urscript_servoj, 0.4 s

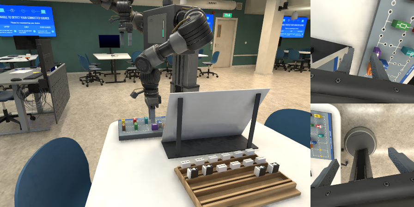R joints 119 14 -79 143 -76 31 -135, 301 -100 454, 0 0 -100, 0 -100 0, 110. L joints 76 53 -111 115 -65 -20 -50, 381 349 115, -3 1 -100, -35 -94 0, 36. Torso joints 830. Base. Camera 817 1073 479, -50 -80 -32, -85 53 0
servoj([2.0819, 0.2523, -1.3874, 2.4992, -1.3213, 0.5331, -2.3492]) # right
rq_move(0) # right
servoj([1.3180, 0.9166, -1.9292, 2.0148, -1.1418, -0.3555, -0.8771]) # left
rq_move(171) # left
set_torso([0.830])
set_base([0.000, 0.000, 0.0000])

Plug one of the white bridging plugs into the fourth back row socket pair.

servoj([2.0832, 0.2516, -1.3865, 2.4976, -1.3211, 0.5349, -2.3493]) # right
servoj([1.3875, 0.9061, -1.8930, 1.6472, -1.1519, -0.1295, -1.2076]) # left
set_base([0.000, 0.000, 0.0001])
